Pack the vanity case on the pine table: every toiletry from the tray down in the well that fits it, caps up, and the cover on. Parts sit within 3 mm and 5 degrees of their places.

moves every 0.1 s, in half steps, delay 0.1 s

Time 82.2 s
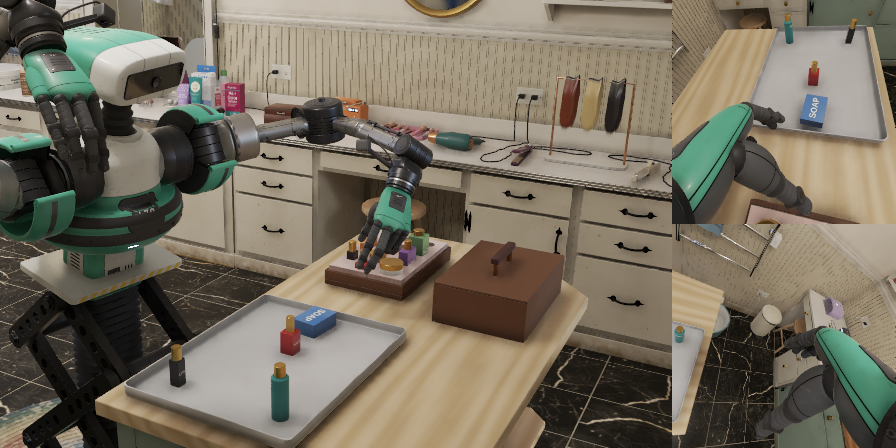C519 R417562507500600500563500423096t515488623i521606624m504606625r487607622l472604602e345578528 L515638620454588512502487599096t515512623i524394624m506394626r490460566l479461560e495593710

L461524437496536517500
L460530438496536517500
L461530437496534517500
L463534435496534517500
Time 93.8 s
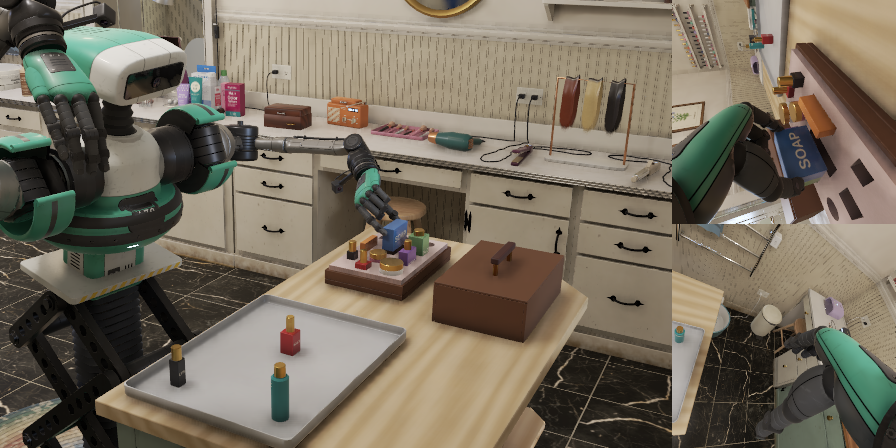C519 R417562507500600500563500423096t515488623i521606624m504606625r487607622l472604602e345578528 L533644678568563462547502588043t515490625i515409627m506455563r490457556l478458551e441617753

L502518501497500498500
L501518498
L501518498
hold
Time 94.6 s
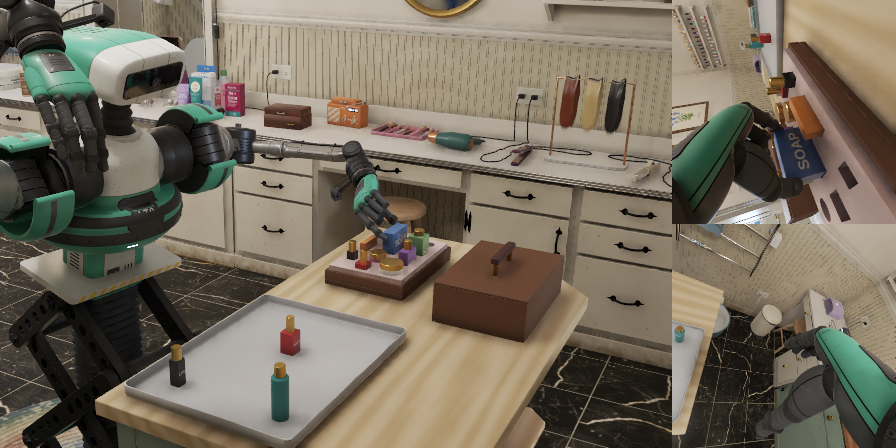C519 R417562507500600500563500423096t515488623i521606624m504606625r487607622l472604602e345578528 L533647679569561461547503588043t513490625i515409627m506455563r490457556l478458551e439619753

L504496498
L504490498t505467494
L502488497
hold
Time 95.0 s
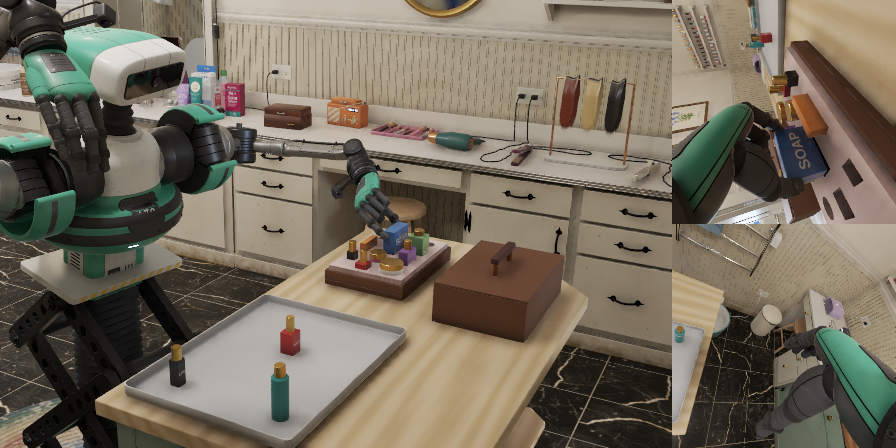C519 R418562507500600500563500423096t515488623i521606624m504606625r487607622l472604602e345578528 L533646679569561461547503588043t514490625i515409627m506455563r490457556l478458551e440618753

hold
hold
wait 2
L502504501498500499500
L502508501
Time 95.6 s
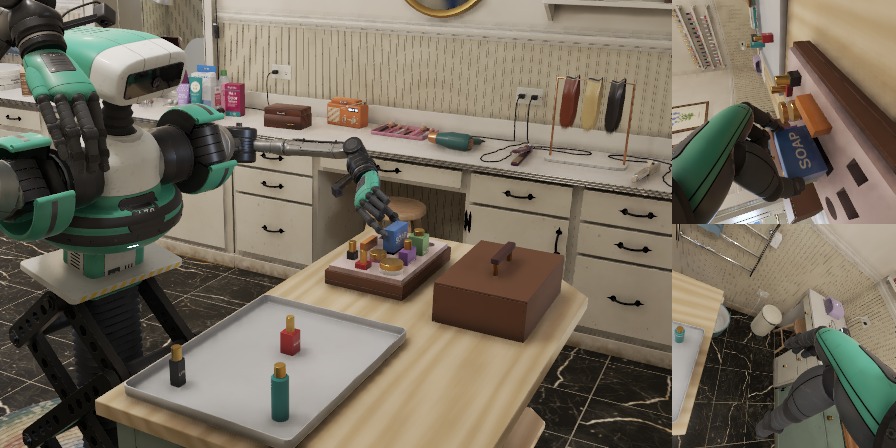C519 R417562507500600500563500423096t515488623i521606624m504606625r487607622l472604602e345578528 L533645678569561461547503588043t515490625i515409627m506455563r490457556l478458551e440618753

L502512501
L501516498
L501516498
hold
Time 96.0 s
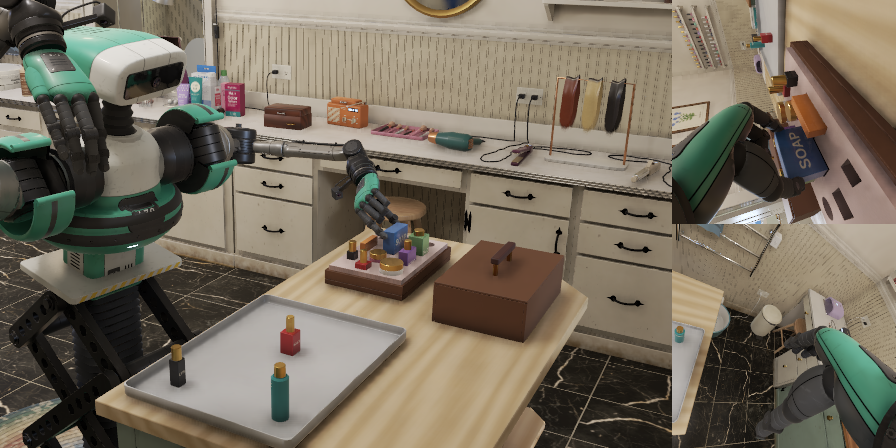C519 R417562507500600500563500423096t515488623i521606624m504606625r487607622l472604602e345578528 L533647679569561461547503588043t515490625i515409627m506455563r490457556l478458551e439619753

hold
hold
L504502498
L504496498
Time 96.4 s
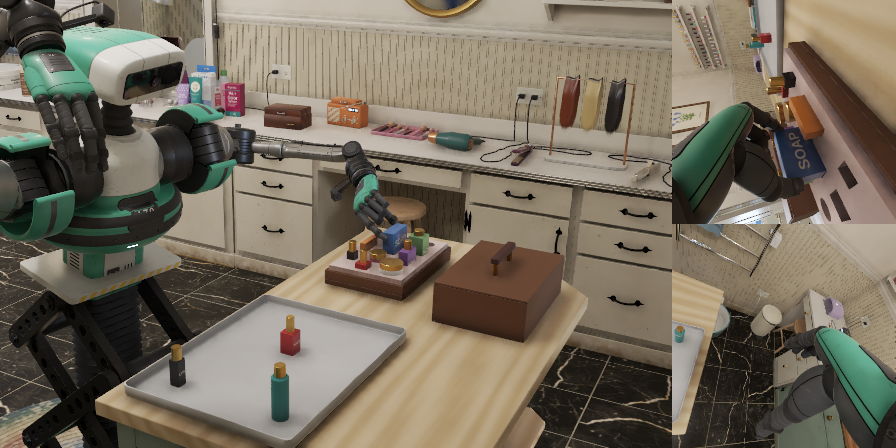C519 R417562507500600500563500423096t515488623i521606624m504606625r487607622l472604602e345578528 L533647679570560461547503588043t514490625i515409627m506455563r490457556l478458551e439619753

L502488497
L501488498
hold
L501500498
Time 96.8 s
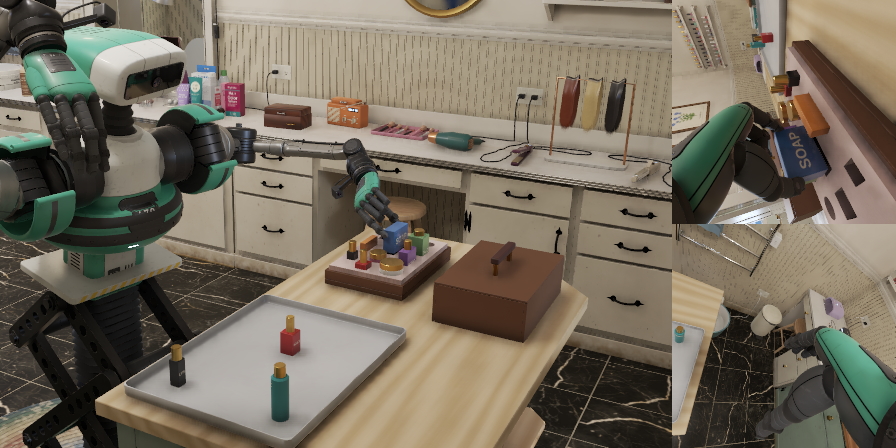C519 R417562507500600500563500422096t515488623i521606624m504606625r487607622l472604602e345578528 L533645678569560461547503588043t515490625i515409627m506455563r490457556l478458551e439619753

hold
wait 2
L502504501t501467494
L502508501
L503514500
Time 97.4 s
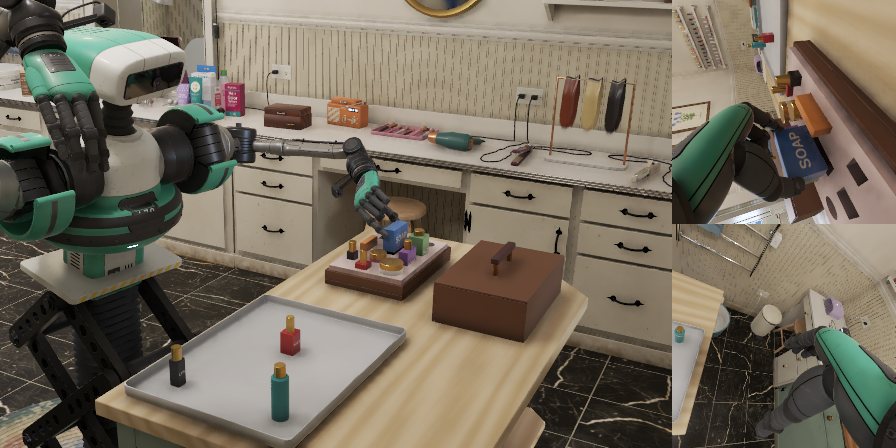C519 R417562507500600500563500423096t515488623i521606624m504606625r487607622l472604602e345578528 L533645678569560461547503588043t515490625i515409627m506455563r490457556l478458551e439618753

L501516498
L501514498
L501510498
hold
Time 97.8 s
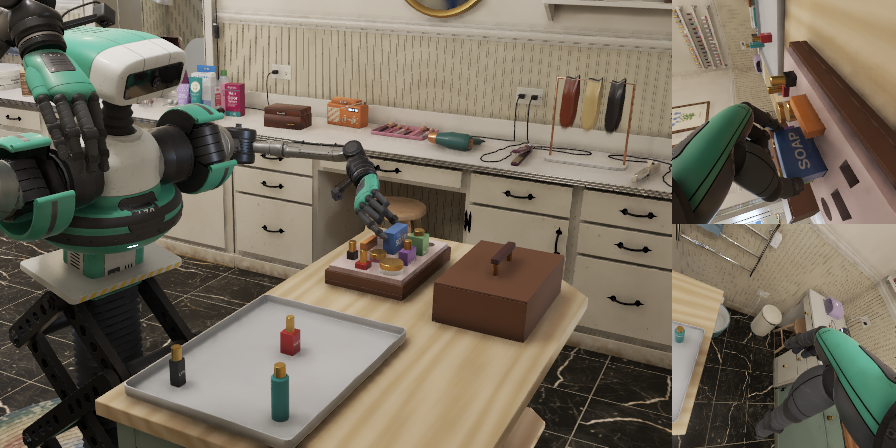C519 R417562507500600500563500423096t515488623i521606624m504606625r487607622l472604602e345578528 L533647679569560461547503588043t513490625i515409627m506455563r490457556l478458551e439619753

L504508498502502501500
hold
hold
L504500498500500500500t505468494
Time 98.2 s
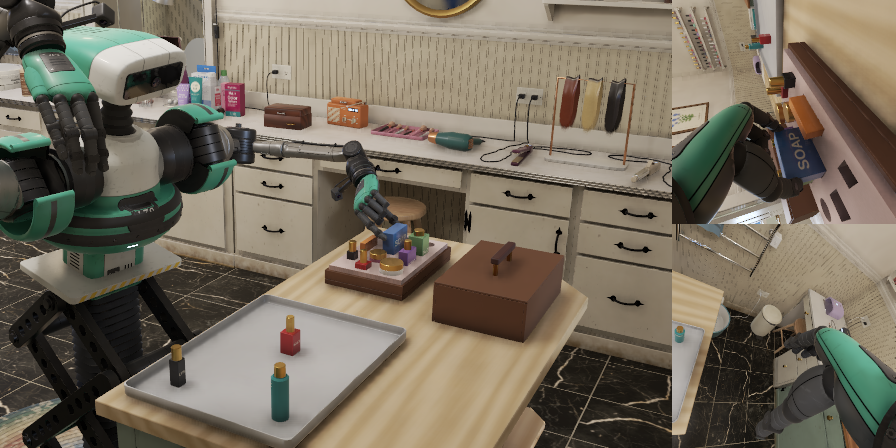C519 R417562507500600500563500423096t515488623i521606624m504606625r487607622l472604602e345578528 L533647679569561461548503588043t513490625i515409627m506455563r490457556l478458551e439619753

L504494498
L504490498
L501490498
L501494498
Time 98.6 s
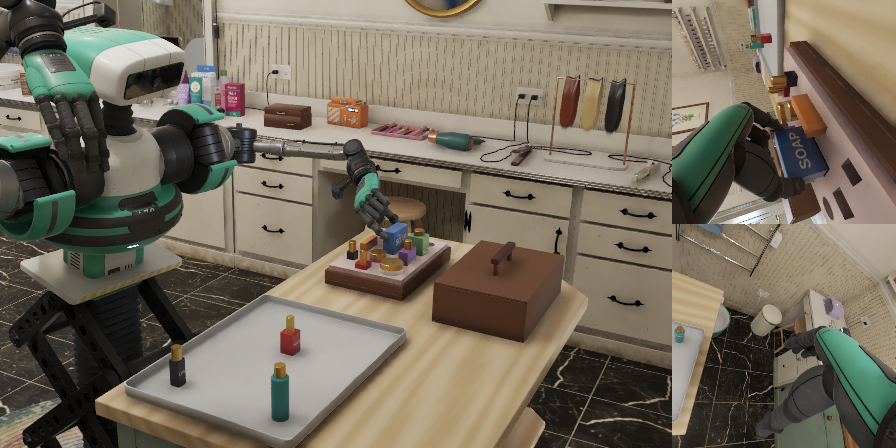C519 R418562507500600500563500422096t515488623i521606624m504606625r487607622l472604602e345578528 L533646679569561461548502588043t515490625i515409627m506455563r490457556l478458551e439618753

hold
hold
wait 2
L500504500
L500508500
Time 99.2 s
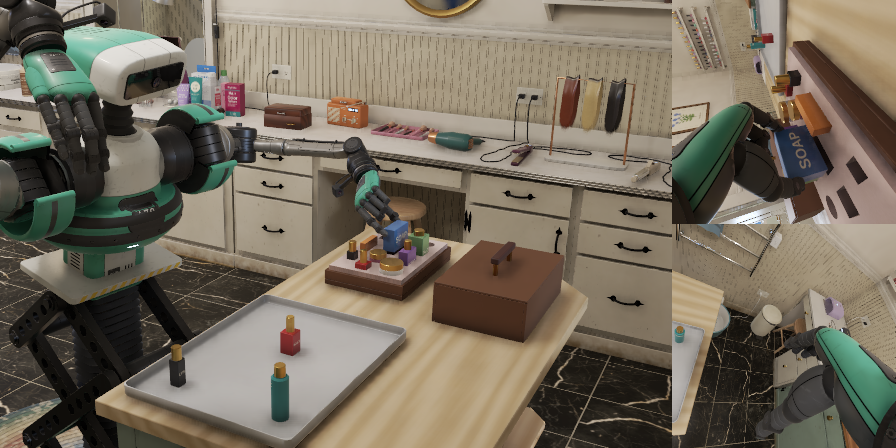C519 R417562507500600500563500423096t515488623i521606624m504606625r487607622l472604602e345578528 L533645679569561461548503588043t515490625i515409627m506455563r490457556l478458551e440618753

L501514498
L503516500e496510499
L503516500
hold
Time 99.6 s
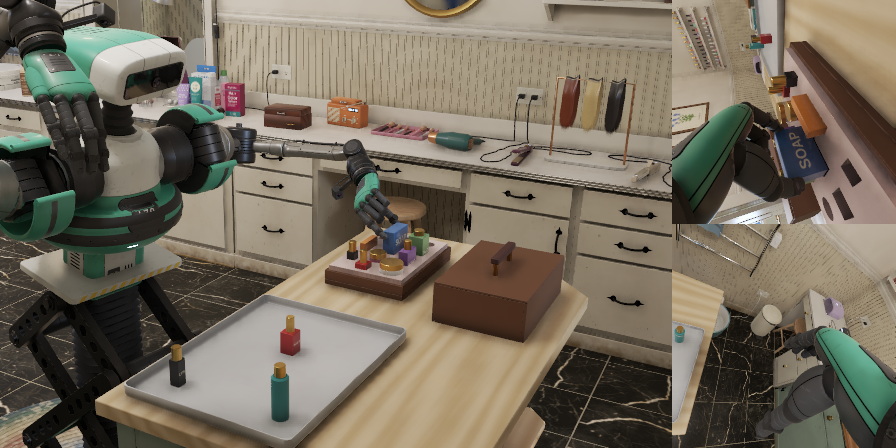C519 R417562507500600500563500423096t515488623i521606624m504606625r487607622l472604602e345578528 L533647679569561461548503588043t515490625i515409627m506455563r490457556l478458551e439619753

L501508498499500502500
L504508498
hold
L504506498
